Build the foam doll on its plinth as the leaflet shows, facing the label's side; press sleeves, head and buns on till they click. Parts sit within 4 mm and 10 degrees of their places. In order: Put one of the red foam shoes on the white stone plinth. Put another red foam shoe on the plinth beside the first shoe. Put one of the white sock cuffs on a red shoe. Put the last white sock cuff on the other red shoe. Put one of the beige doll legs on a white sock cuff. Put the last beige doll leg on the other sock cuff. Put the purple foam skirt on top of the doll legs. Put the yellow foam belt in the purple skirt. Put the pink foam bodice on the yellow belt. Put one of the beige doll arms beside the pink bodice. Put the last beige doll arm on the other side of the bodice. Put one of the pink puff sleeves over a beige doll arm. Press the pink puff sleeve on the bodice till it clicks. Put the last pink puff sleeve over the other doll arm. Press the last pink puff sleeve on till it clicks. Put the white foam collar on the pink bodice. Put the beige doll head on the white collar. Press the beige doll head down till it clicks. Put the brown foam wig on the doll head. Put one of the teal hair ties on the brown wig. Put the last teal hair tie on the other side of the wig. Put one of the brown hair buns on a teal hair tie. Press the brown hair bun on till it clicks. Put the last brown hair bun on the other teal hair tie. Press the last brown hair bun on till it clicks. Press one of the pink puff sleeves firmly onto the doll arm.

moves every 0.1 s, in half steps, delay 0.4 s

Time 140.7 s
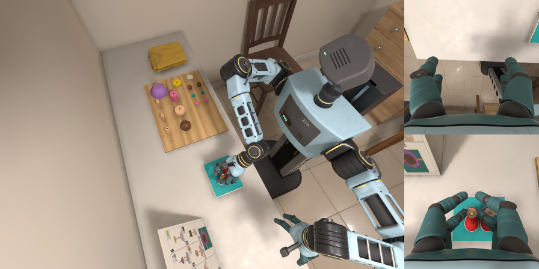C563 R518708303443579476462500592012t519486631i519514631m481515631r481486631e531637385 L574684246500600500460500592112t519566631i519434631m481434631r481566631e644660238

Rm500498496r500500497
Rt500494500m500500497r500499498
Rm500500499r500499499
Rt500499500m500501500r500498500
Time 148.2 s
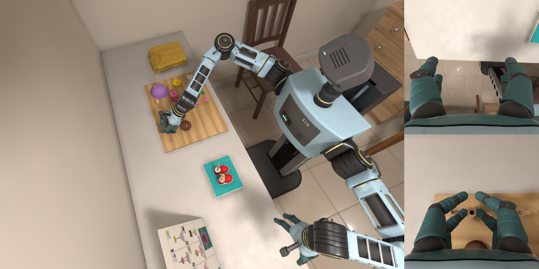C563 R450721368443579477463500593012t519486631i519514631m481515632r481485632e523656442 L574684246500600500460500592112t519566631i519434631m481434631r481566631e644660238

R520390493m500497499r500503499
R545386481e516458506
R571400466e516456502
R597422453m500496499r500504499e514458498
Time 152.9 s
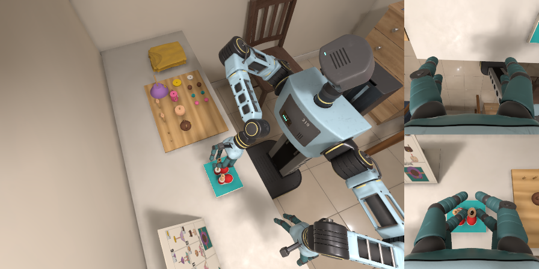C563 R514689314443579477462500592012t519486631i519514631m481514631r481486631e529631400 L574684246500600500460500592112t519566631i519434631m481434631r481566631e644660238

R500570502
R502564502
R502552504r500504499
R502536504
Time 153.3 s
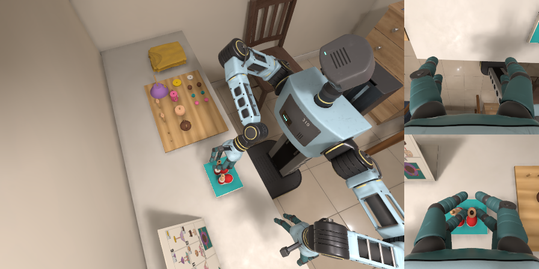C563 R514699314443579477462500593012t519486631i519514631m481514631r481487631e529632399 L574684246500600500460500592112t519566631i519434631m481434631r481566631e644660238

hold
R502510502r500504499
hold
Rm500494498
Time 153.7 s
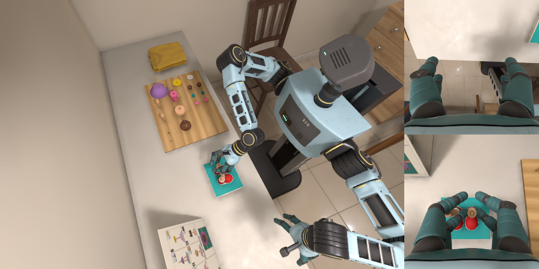C563 R514706314443579477462500593012t519486631i519514631m481515631r481486631e527636396 L574684246500600500460500592112t519566631i519434631m481434631r481566631e644660238

hold
hold
Rt500492500i500508500m500502499r500496499
Rm500503498r500495498
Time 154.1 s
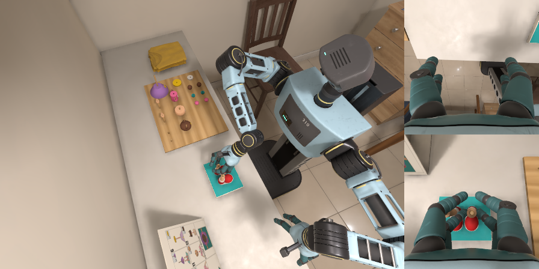C563 R514708314443579477462500592012t519486631i519514631m481515631r481486631e527636396 L574684246500600500460500592112t519566631i519434631m481434631r481566631e644660238

Rm500504498r500494498
Rm500504499r500495500
Rm500504501
hold
R500488504r500499501
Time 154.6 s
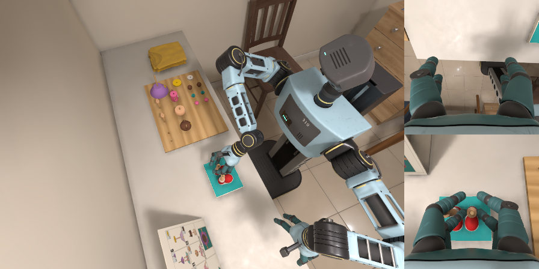C563 R514708314443579477462500592025t519479631i519520631m481517630r481482630e527636396 L574684246500600500460500592112t519566631i519434631m481434631r481566631e644660238

R500468504m500501501
R500440506
R498408510
R489404534
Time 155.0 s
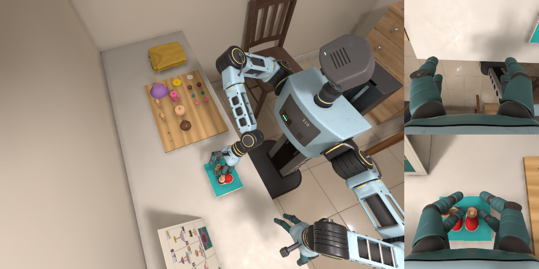C563 R514708314443579477462500592027t519478631i519522631m481521630r481478631e527636396 L574684246500600500460500592112t519566631i519434631m481434631r481566631e644660238

R472422569e504474586
R457456605e497488614
R446484627
R442500634
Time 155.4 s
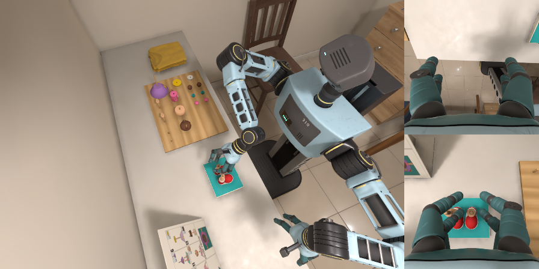C563 R513698315443579477462500592027t519478631i519522631m481522631r481478631e528632401 L574684246500600500460500592112t519566631i519434631m481434631r481566631e644660238

R440508636500502500500
R438514636
R436514636500502502500e522550639
R434516636e532558633
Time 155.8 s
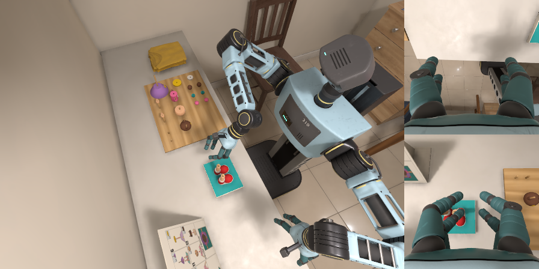C563 R507690330443579476462500592027t519478631i519522631m481522631r481478631e527632420 L574684246500600500460500592112t519566631i519434631m481434631r481566631e644660238

R434516634e540566627
R434516634e547576617
R434514634e553582608
R434516634500502502500
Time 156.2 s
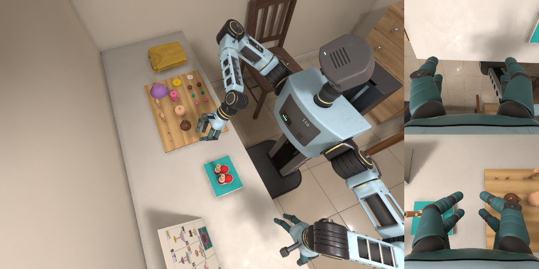C563 R497692351443578476462501592027t519478631i519522631m481522631r481478631e530640443 L574684246500600500460500592112t519566631i519434631m481434631r481566631e644660238

R434516634
R434516634
R434516634502502502500
R434516634
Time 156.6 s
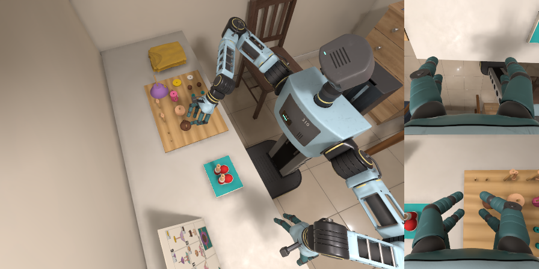C563 R486694372442578476462501592027t519478631i519522631m481522631r481478631e538652461 L574684246500600500460500592112t519566631i519434631m481434631r481566631e644660238

R434514634
R432514634
R434514634500502502500
R432516632
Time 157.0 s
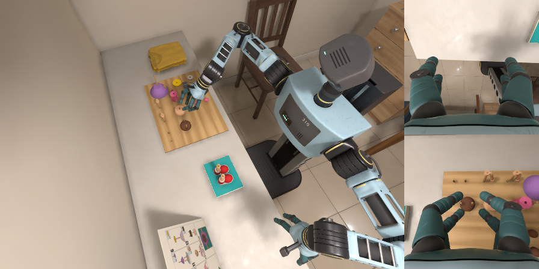C563 R475697393442577475462501593027t519478631i519522631m481522631r481478631e548666472 L574684246500600500460500592112t519566631i519434631m481434631r481566631e644660238

R432516628
R431520620
R431524610
R429528598502502504500
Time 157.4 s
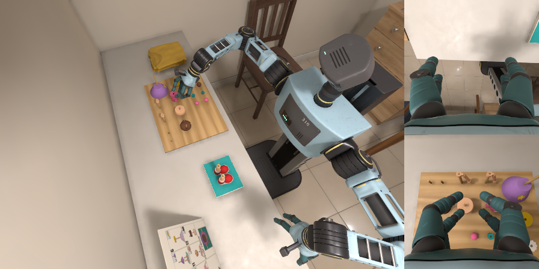C563 R464699414442577475462501593027t519478631i519522631m481522631r481478631e555672476 L574684246500600500460500592112t519566631i519434631m481434631r481566631e644660238

R429532590
R436530576
R448526561
R465516541
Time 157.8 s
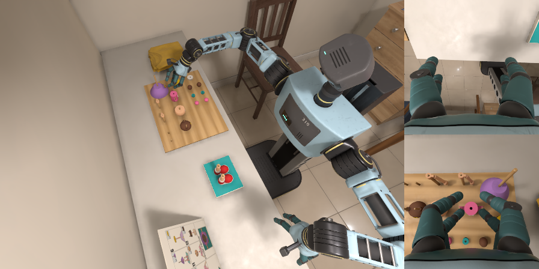C563 R453703432441577475462501593027t519478631i519522631m481522631r481478631e555672475 L574684246500600500460500592112t519566631i519434631m481434631r481566631e644660238

R479508521
hold
hold
R502498500500500500500
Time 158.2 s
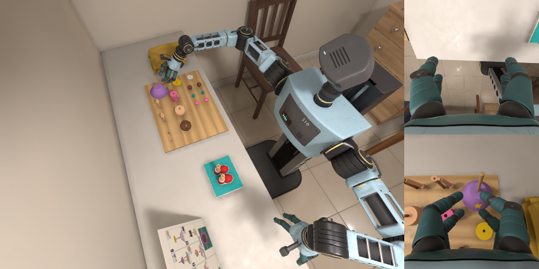C563 R443707444441577476463501593027t519478631i519522631m481522631r481478631e551669473 L574684246500600500460500592112t519566631i519434631m481434631r481566631e644660238

hold
hold
R502498498
hold
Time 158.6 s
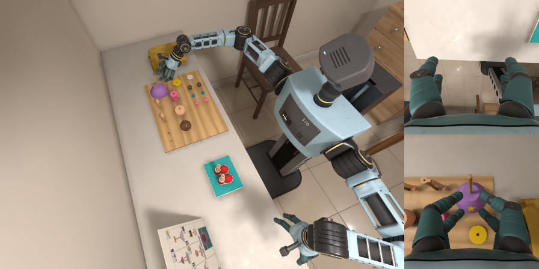C563 R441708446440576476463500593027t519478631i519522631m481522631r481478631e550669473 L574684246500600500460500592112t519566631i519434631m481434631r481566631e644660238

hold
hold
hold
R504498498
R504498496
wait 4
R490506496
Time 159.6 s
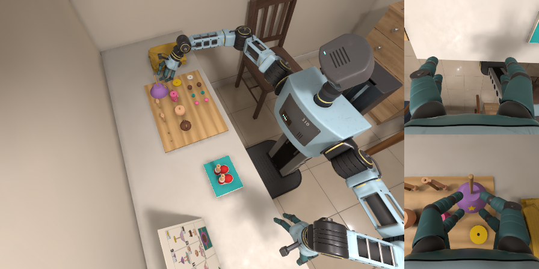C563 R441708445440576476463500593027t519478631i519522631m481522631r481478631e550669473 L574684246500600500460500592112t519566631i519434631m481434631r481566631e644660238

R476514489
R460524483
R451528479
R451528479
R455524481t500504500i500496500m500497500r500504500
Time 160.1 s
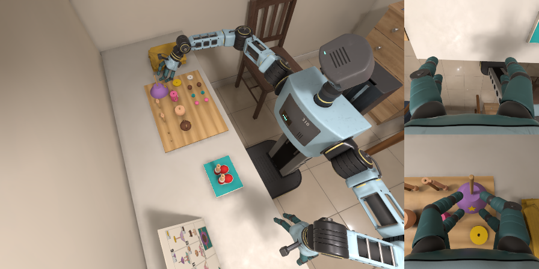C563 R440709445440577476463500593027t519478631i519522631m481522631r481478631e548668472 L574684246500600500460500592112t519566631i519434631m481434631r481566631e644660238

R464520485t500503499i500494498m500495498r500505498
R474516489t500503500i500497500m500497500r500503500
R486512492t500503499i500495499m500495499r500505499
Rt500499501i500501501m500501501r500499501
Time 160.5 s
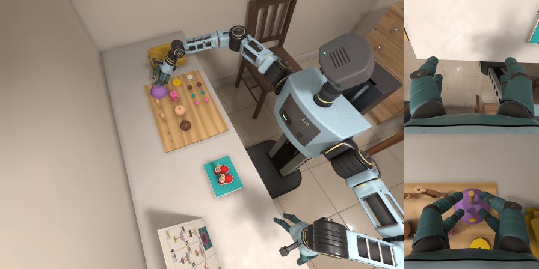C563 R432714442441577476463500593026t519479631i519521631m481521631r481479631e541665466 L574684246500600500460500592112t519566631i519434631m481434631r481566631e644660238

Rt500503499i500495499m500496499r500504499
Rt500504501i500496501m500497501r500503501
Ri500496500
Rt500504501i500496501m500497501r500503501
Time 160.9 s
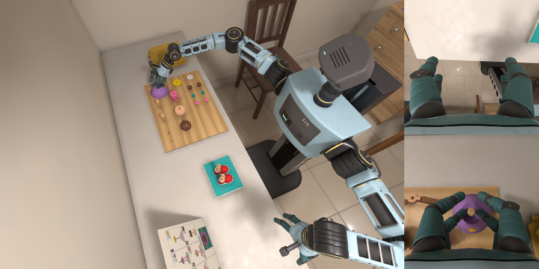C563 R429716440440577476463500593018t519482631i519517631m481517630r481483630e537664463 L574684246500600500460500592112t519566631i519434631m481434631r481566631e644660238

Rt500505500i500495500m500495500r500505500
Rt500506500i500495500m500495500r500505500
Rt500506500i500495500m500494500r500505500
Rt500506500i500495500m500494500r500505500
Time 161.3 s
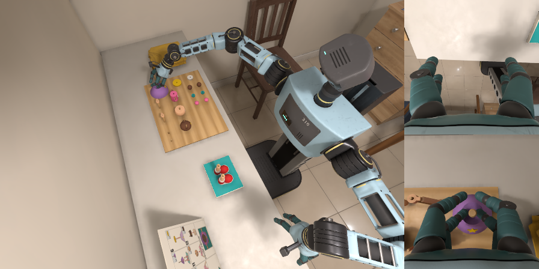C563 R429716440440577476463500593011t519486631i519513631m481515631r481486631e537664463 L574684246500600500460500592112t519566631i519434631m481434631r481566631e644660238

Rt500501499i500499499m500498499r500502499
Rt500503498i500495497m500494497r500507497
Rt500506496i500490494m500489494r500511494
Ri500490495m500488495r500512495
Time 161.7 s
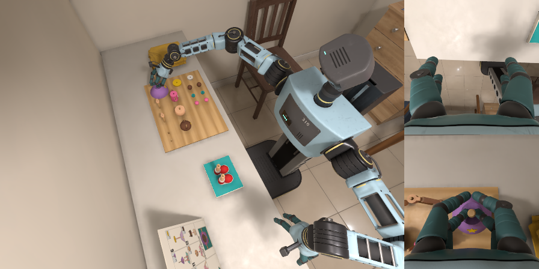C563 R429716440440576476463500593000t519493632i519508631m481511632r481489632e537664463 L574684246500600500460500592112t519566631i519434631m481434631r481566631e644660238

Rt500501499i500497499m500496498r500505498
hold
Ri500498499
Ri500498499
R502490502
R502472502i500497499
R502440502
R502408500
R510386492
R523380479
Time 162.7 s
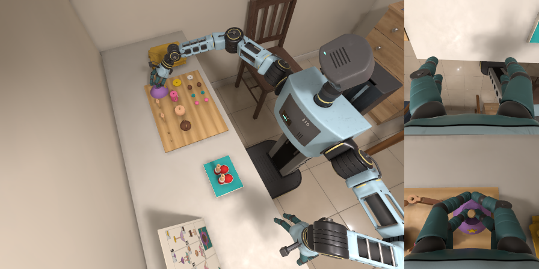C563 R429716440440577476463500593000t519493630i519506630m481511631r481491631e537664463 L574684246500600500460500592112t519566631i519434631m481434631r481566631e644660238

R545394457
R570422434
R590452415
R601470405
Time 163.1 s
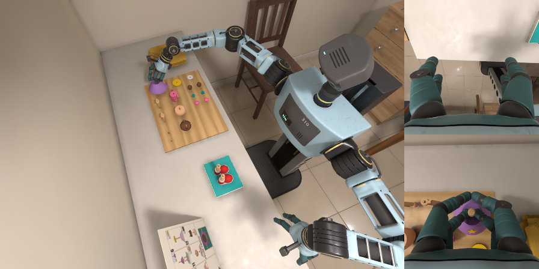C563 R429700439440576476463500593000t519493630i519506630m481511631r481491631e538661464 L574684246500600500460500592112t519566631i519434631m481434631r481566631e644660238

R607480399
R607484397
R609486397
R609486397
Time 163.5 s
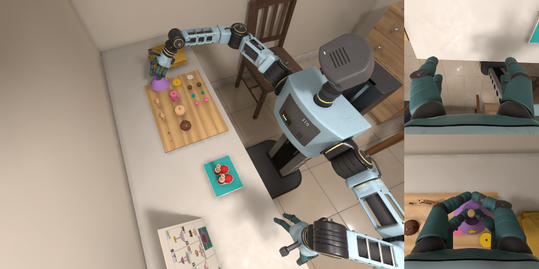C563 R441690428440576476463500593000t519493630i519506630m481510631r481491631e544663469 L574684246500600500460500592112t519566631i519434631m481434631r481566631e644660238

R609486397
R607486397
R607486397
R607486397e482468483
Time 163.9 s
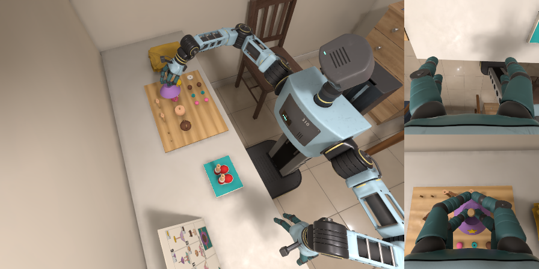C563 R456687414439576477463499593000t519493630i519506630m481510631r481491631e548665472 L574684246500600500460500592112t519566631i519434631m481434631r481566631e644660238

R609488395
R609488397500498498500
R609488397
R609486397
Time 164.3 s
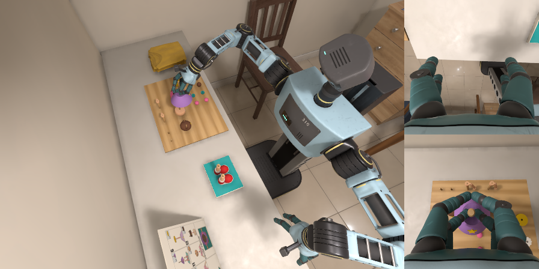C563 R472685398439576477463499593000t519493630i519506630m481510631r481491631e547663471 L574684246500600500460500592112t519566631i519434631m481434631r481566631e644660238

R609488397e462418441
R609488399
R609488399
R609488397
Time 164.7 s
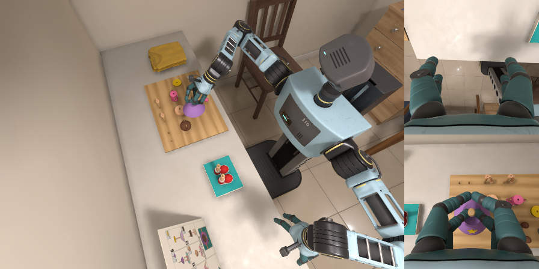C563 R489682381439576477463499593000t519493630i519506630m481510631r481491631e541655465 L574684246500600500460500592112t519566631i519434631m481434631r481566631e643660238

R605490395
R599494393e482414375
R591498391e490422368
R583500390e500434364
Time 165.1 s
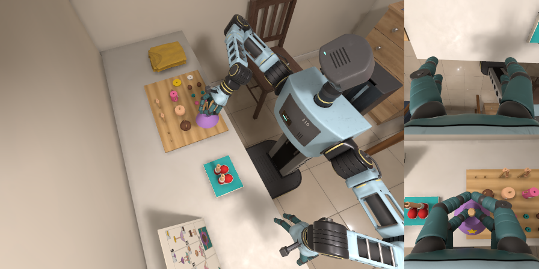C563 R505680365439576477463499593000t519493630i519506630m481510631r481491631e536640452 L574684246500600500460500592112t519566631i519434631m481434631r481566631e644660238

R573504388e504448362
R565506386e508462364
R559508386498496498500e514474366
R553510387
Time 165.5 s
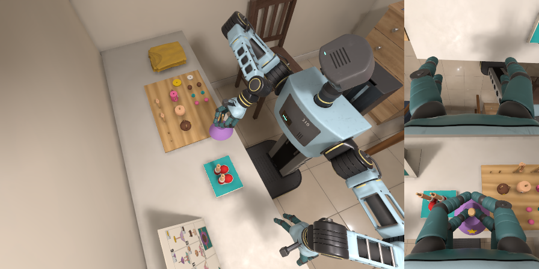C563 R520679348439576477463499593000t519493630i519506630m481510631r481491631e533627431 L574684246500600500460500592112t519566631i519434631m481434631r481566631e643660238

R547510401
R538510421
R528506447
hold
